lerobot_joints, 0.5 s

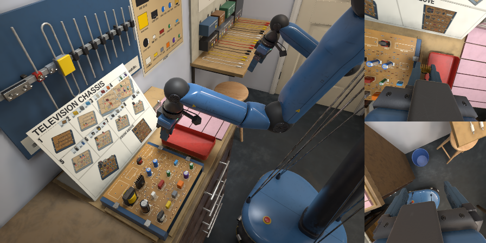R joints -10 -3 122 -3 -102 9, 456 -159 117, 30 0 -96, 0 -100 0, 94. L joints 33 14 99 6 -98 -20, 495 462 104, 26 5 -96, 20 -98 0, 25. Torso joints 811. Base. Camera 64 842 707, 49 -53 -69, -76 -64 -4
{"right_j1.pos": -10.2, "right_j2.pos": -3.0, "right_j3.pos": 121.5, "right_j4.pos": -3.0, "right_j5.pos": -101.6, "right_j6.pos": 9.0, "right_grip.pos": 100, "left_j1.pos": 33.4, "left_j2.pos": 13.5, "left_j3.pos": 99.1, "left_j4.pos": 5.8, "left_j5.pos": -98.4, "left_j6.pos": -20.0, "left_grip.pos": 26, "t1.pos": 811.0, "forward.pos": 0.0, "left.pos": 0.0, "turn_left.pos": 0.0}

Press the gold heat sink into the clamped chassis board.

{"right_j1.pos": -10.2, "right_j2.pos": -3.0, "right_j3.pos": 121.5, "right_j4.pos": -3.0, "right_j5.pos": -101.6, "right_j6.pos": 8.9, "right_grip.pos": 100, "left_j1.pos": 41.3, "left_j2.pos": 14.7, "left_j3.pos": 94.4, "left_j4.pos": 7.5, "left_j5.pos": -95.7, "left_j6.pos": -27.9, "left_grip.pos": 0, "t1.pos": 811.0, "forward.pos": 0.0, "left.pos": -0.1, "turn_left.pos": 0.0}
